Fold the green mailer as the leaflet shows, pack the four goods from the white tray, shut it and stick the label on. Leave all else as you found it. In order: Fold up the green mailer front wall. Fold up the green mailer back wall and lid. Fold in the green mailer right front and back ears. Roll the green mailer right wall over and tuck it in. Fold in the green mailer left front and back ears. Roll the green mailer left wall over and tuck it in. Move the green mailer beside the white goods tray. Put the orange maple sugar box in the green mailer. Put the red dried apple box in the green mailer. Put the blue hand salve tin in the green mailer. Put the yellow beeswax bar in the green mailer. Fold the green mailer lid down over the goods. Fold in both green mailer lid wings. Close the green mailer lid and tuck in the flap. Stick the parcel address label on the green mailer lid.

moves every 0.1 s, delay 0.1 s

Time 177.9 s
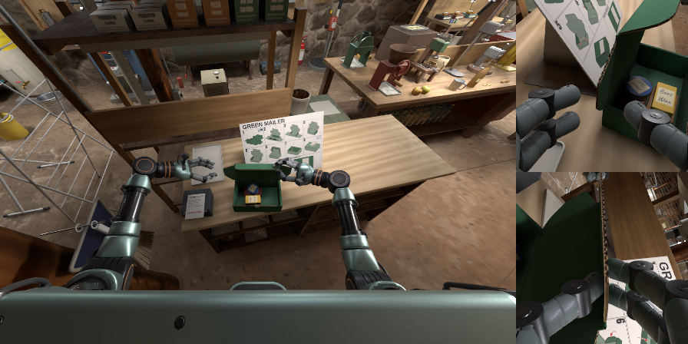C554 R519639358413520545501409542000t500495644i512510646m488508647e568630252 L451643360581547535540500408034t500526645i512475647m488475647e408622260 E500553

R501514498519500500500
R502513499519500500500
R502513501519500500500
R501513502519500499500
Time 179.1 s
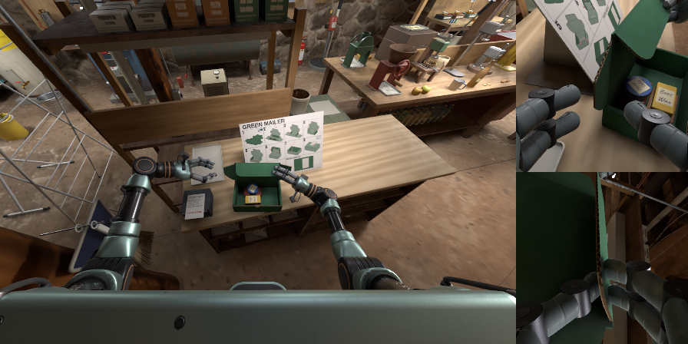C554 R519647360414477545501411455000t500494644i512508646m488510647e565627262 L451643359581547535540500408034t500526645i512475647m488475647e408622260 E500553

R502507500503500499500
hold
hold
R501499500500500500500
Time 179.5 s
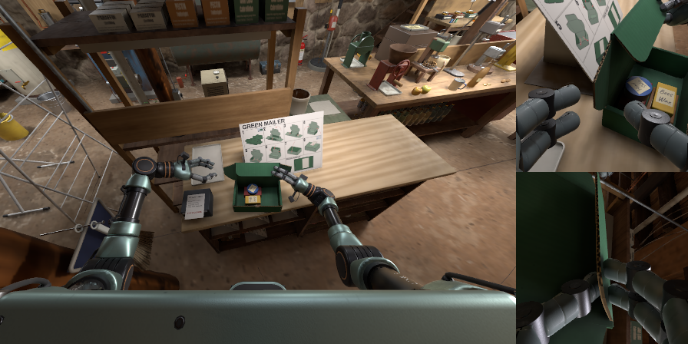C554 R518648361414472542500416446000t500494644i512508646m488510647e564625267 L451643359581547535540500408034t500526645i512475647m488475647e408622260 E500553

hold
hold
hold
R501502498
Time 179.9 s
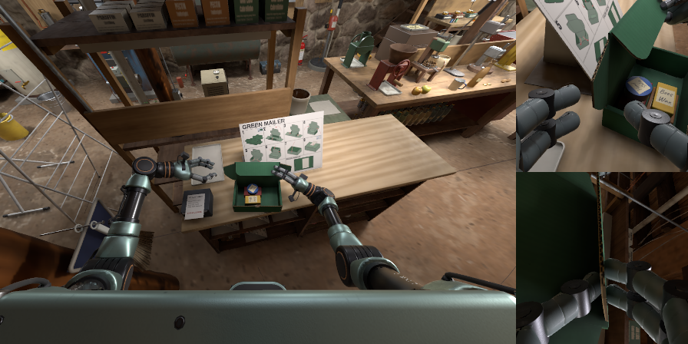C554 R518647361414471542501417445000t500494645i512508646m488508646e564625267 L451643359581547535540500408034t500526645i512475647m488475647e408622259 E500553

R501499499500500500500
hold
hold
hold
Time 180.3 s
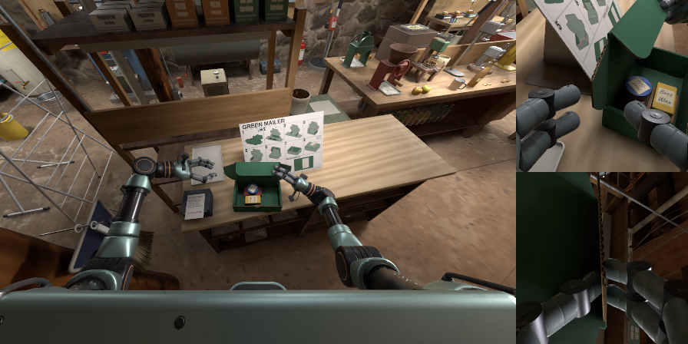C554 R518647361414471542501417445000t500494645i512508646m488508646e564625266 L451643359581547535540500408034t500526645i512475647m488475647e408622259 E500553

hold
R501499499500500500500
hold
hold
